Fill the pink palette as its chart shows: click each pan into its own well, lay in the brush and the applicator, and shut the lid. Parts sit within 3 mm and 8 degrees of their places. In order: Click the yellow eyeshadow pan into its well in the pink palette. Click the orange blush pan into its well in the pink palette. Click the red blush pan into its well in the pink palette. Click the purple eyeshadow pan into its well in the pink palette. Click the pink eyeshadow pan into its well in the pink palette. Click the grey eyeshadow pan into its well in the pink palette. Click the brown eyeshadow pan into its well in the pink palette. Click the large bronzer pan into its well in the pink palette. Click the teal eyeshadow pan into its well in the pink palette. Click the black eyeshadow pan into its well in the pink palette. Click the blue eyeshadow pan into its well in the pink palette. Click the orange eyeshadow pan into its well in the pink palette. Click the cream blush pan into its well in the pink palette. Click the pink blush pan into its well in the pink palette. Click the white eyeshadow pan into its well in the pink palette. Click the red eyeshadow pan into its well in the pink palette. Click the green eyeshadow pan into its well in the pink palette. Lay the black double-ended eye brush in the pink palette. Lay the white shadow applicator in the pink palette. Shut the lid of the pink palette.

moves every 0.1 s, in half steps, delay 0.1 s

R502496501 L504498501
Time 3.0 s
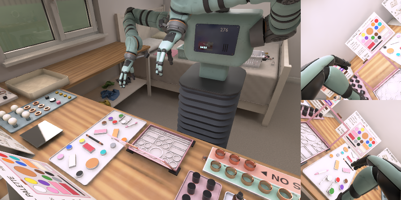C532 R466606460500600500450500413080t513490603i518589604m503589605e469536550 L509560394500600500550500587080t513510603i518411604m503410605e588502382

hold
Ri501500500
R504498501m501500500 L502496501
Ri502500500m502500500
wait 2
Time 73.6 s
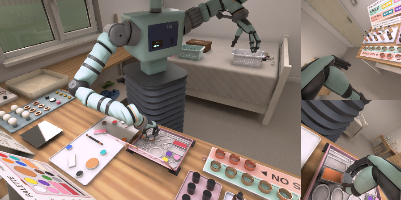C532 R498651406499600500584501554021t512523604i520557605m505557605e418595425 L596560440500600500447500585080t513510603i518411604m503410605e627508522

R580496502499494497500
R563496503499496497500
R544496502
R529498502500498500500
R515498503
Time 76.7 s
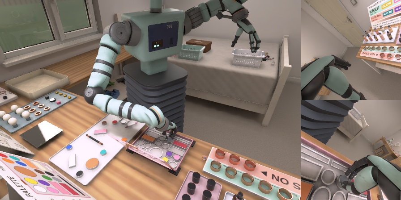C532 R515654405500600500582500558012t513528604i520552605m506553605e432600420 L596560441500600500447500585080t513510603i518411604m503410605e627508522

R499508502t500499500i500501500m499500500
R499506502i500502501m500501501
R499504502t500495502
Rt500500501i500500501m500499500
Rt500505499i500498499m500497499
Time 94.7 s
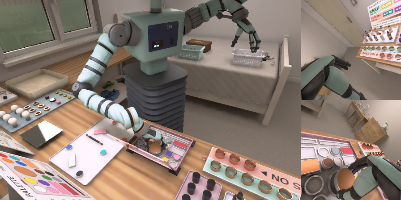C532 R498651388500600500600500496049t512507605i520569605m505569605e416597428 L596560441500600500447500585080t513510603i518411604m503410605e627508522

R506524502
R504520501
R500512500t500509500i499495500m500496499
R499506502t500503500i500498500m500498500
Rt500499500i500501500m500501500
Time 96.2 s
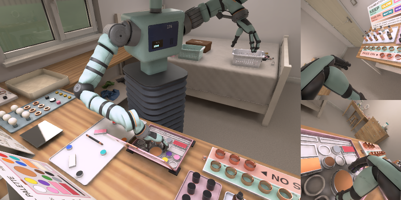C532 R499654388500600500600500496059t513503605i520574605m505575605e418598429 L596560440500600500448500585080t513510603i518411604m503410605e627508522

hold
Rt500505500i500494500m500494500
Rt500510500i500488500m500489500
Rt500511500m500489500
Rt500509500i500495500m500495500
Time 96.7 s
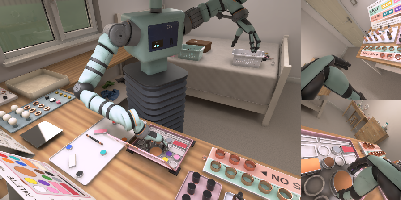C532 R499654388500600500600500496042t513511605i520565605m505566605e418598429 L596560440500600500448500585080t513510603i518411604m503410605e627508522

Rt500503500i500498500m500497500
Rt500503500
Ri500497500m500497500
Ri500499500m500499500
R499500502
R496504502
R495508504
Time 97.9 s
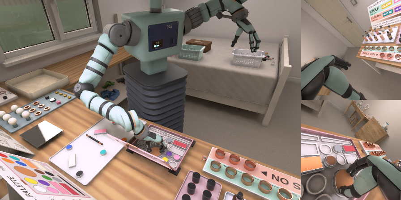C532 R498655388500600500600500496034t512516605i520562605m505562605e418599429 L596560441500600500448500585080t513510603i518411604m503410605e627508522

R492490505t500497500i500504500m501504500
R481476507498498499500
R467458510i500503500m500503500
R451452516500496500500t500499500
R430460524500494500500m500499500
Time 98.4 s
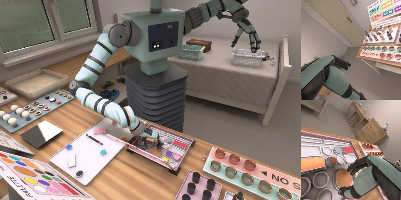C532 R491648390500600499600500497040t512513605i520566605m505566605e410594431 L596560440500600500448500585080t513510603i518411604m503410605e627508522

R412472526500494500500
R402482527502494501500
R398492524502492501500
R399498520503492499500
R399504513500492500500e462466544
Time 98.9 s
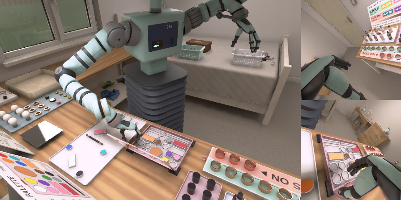C532 R465644396500600500600500504039t512513605i520566605m506565605e393581443 L596560441500600500448500585080t513510603i518411604m503410605e627508522

R399512494500494500500
R404516478502494501500
R419516474
R437514476499498502500
R455510481499498502500
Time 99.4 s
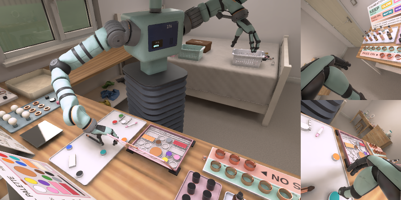C532 R442649392501600500600499508039t512513605i520565605m506565605e389576447 L595560440500600500448500585080t513510603i518411604m503410605e627508522

R470506488499498502500
R485502497
R496498502
hold
hold
hold
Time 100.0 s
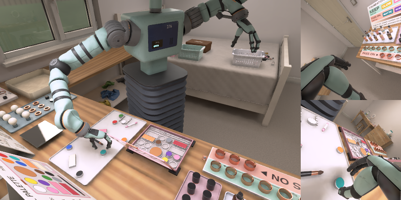C532 R438650390500600500600500509039t512513605i520566605m506565605e390576446 L596560440500600500448500585080t513510603i518411604m503410605e627508522

R500516500
R500534500
R502534501
R501524503
R501510503500500500500
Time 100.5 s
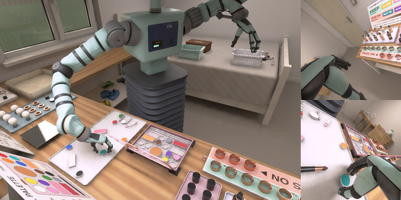C532 R438657390500600500600500509039t512513605i520566605m506565605e392580445 L596560440500600500448500585080t513510603i518411604m503410605e627508522

hold
hold
Rt500503500i500497500m500497500
Rt500509500i500492500m500492500
Rt500512500i500488500m500488500
Rt500503500i500499500m500499500
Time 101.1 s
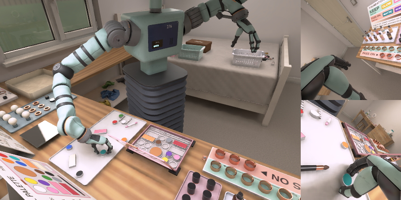C532 R438658390500600500600500509026t512520605i520559605m506558605e392581445 L596560440500600500447500585080t513510603i518411604m503410605e627508522

Rt501507498i499497499m499497499
Rt501511497i499496499m499496498
Rt501513497i499493499m499493498
hold
Rm500494498
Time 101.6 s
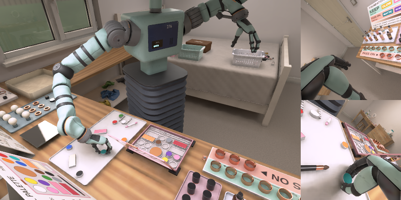C532 R438658390500600500600500509021t513523604i520558605m505557605e392581445 L596560440500600500448500585080t513510603i518411604m503410605e627508522

Ri499494498
hold
hold
R502486504
R507476504
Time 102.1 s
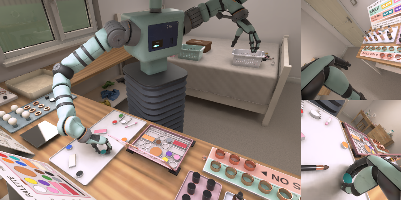C532 R438657390500600500600500509021t513523604i520557605m505557605e392580445 L596560440500600500448500585080t513510603i518411604m503410605e627508522

R515464510
R529456519
R551470531e495496508
R574490541500498500500e505516508
R584500543
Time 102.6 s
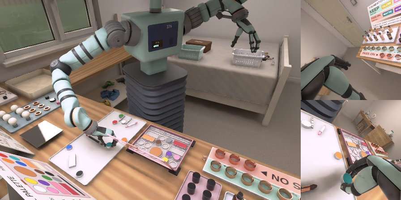C532 R449650396499600500600501510021t513523604i520557605m505557605e390578447 L595560440500600500447500585080t513510603i518411604m503410605e627508522

R588502538
R592502531
R591498526
R578496520
R561496516t499511497
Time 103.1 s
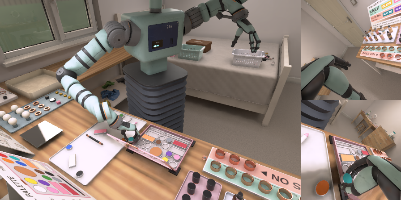C532 R473651403499600500599501510021t513523604i520557605m505557605e397587442 L596560440500600500447500585080t513510603i518411604m503410605e627508522

R545496512
R531498508501502498500
R516498505
hold
hold
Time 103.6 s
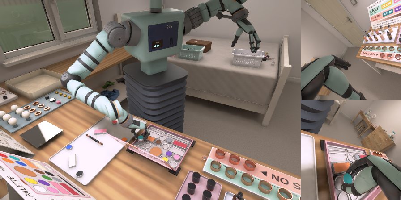C532 R480651405500600500600500509021t511523604i520557605m505557605e400590441 L596560440500600500448500585080t513510603i518411604m503410605e627508522

hold
R500510500
R500522500
R501520503
R501512503t501508498i500496499m500496499
R499506502t500503500i500499500m500499500
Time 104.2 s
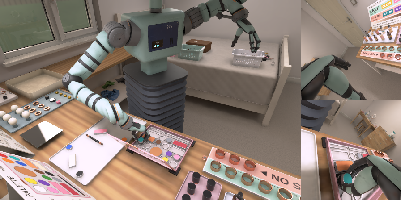C532 R481656405500600501600500509021t511523604i520557605m505557605e402592441 L596560440500600500447500585080t513510603i518411604m503410605e627508522

Rt500499500i500501500m500501500
Rt500499500i500502500m500501500
Rt500498500i500502500m500502500
Ri500502500m500502500
hold
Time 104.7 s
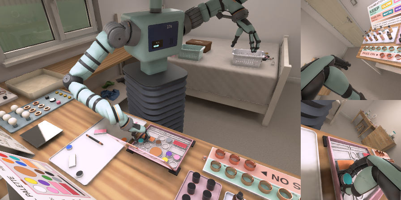C532 R480656404500600500600500509026t511521605i520559605m505559605e402592441 L596560440500600500447500585080t513510603i518411604m503410605e627508522

Rt501498500
R501494503i500499500
R501488503
R499482502
R499486502i500501500
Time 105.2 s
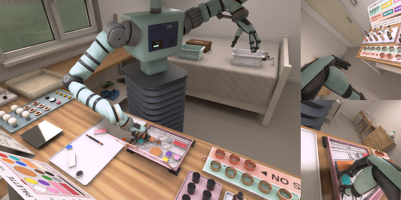C532 R481655405500600500600500509028t512519605i520559605m505560605e401592441 L596560440500600500447500585080t513510603i518411604m503410605e627508522

hold
hold
Rt501503500i500498500m500497500
Rt501505500i500496500m500495500
Rt501505500
Rt500505500i500496500m500495500
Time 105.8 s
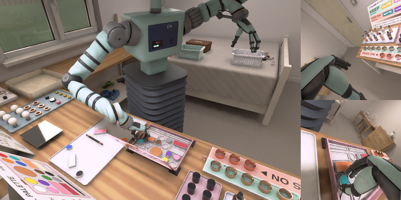C532 R480654405500600500600500509021t513522605i520557605m505556605e401591441 L596560440500600500448500585080t513510603i518411604m503410605e627508522

Rt500504500i500496500m500496500
Ri500496500
Rt500503499i500499500m500498499
Rt500507498i499497499m500496498
Rt500501500i500501500m500499500
R499500502t500503499i500498500m500498500
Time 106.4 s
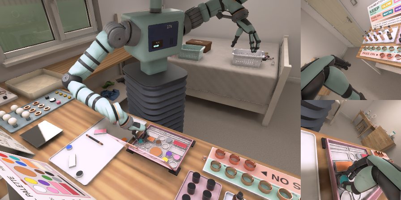C532 R480654405500600500600500509010t513529603i520552605m505550604e401591441 L596560440500600500447500585080t513510603i518411604m503410605e627508522

R499506502t501506498i500497499m500498499
R499508502t500497501i500499501m500502501
R502508501
hold
R499504502t499494502i501503501
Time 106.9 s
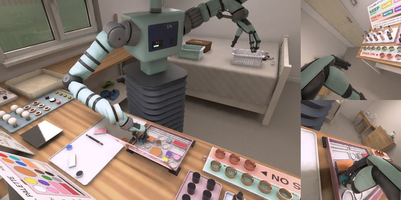C532 R481655405500600500600500509007t513530603i519549605m505550605e402592441 L596559441500600500447500585080t513510603i518411604m503410605e627508522

Ri501504501
Rt499493502i501505501m501503501
R497502501t499490502i501507501m501505501
R491490499t499483501i501514501m501511501
R482476495499502502500t499475500i500519500m500518500
R465462492498506499500t500486499i500511499m500512499
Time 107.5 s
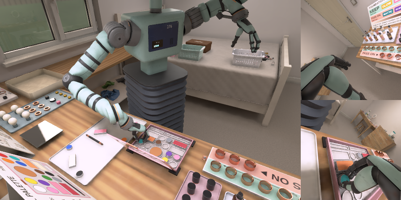C532 R479654404500600500600500509025t512520605i521559606m506558606e400590441 L596560440500600500448500585080t513510603i518411604m503410605e627508522

R446460488500508500500t500496499i499504499m499505499
R422470485500510500500t500503500
R406480479500512500500
R398488474500512500500i500499500
R399492468500512500500
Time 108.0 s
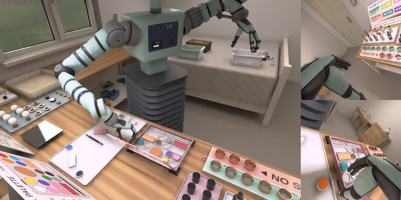C532 R460647399500600500600500500041t512513605i520566605m505566605e390579449 L596559441500600500448500585080t513510603i518411604m503410605e627508522

R404496457500514500500
R413498443499516502500e496494502
R422502433499516502500
R431506422499516502500
R437508416499516502500
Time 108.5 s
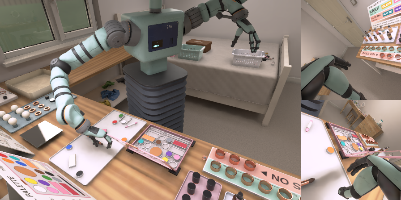C532 R435647384501600500599499486040t512513605i520565605m505566605e390577447 L596560440500600500448500585080t513510603i518411604m503410605e627508522

R442508417499518502500
R451506428499516502500
R461504443499512502500
R471502460498508503500
R481500474498506503500
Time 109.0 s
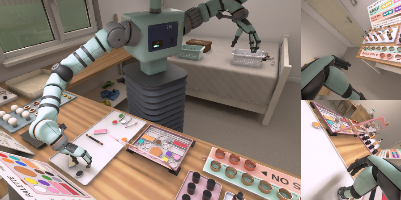C532 R421650365501600500596499473040t512513605i520565605m505566605e396580435 L595560440500600500448500585080t513510603i518411604m503410605e627508522

R492498487499504502500
hold
hold
hold
hold
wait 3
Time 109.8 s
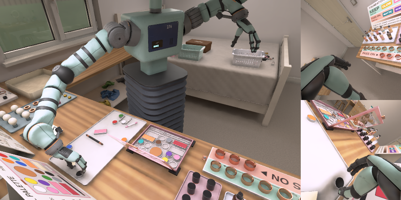C532 R420650362500600500596500471040t512513605i520565605m505566605e397580434 L595560440500600500447500585080t513510603i518411604m503410605e627508522

R501516503
R499534504
R499532504
R501524503
hold
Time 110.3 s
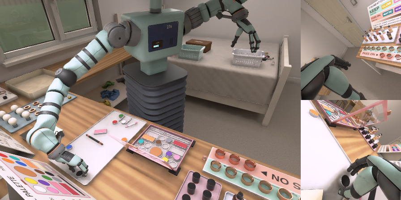C532 R420657363500600500596500471040t512513605i520565605m505566605e401584432 L595560440500600500448500585080t513510603i518411604m503410605e627508522

R501500503
hold
Rt500503499i500498500m500498500
Rt500509499i500492500m500492500
Rt500512500i500488500m500489500
Rt500508500i500492500
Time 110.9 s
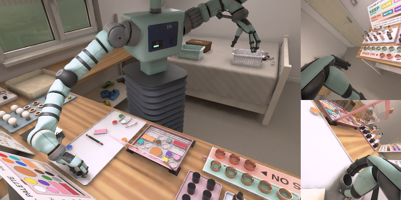C532 R420658363500600500596500471027t512520604i520559605m505560605e401584432 L595560440500600500447500585080t513510603i518411604m503410605e627508522

Rt500503500i500499500m500499500
Rt501507498i499499499m500499499
Rt501511497i499497499m500497498
Rt501510497
Rt501510498i500493499m500494498
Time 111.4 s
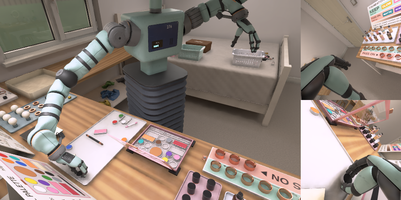C532 R420658363500600500596500471022t513524604i520558605m505558605e401584432 L595560440500600500448500585080t513510603i518411604m503410605e627508522

hold
hold
R502486504
R503474509500496500500
R512462522500492500500
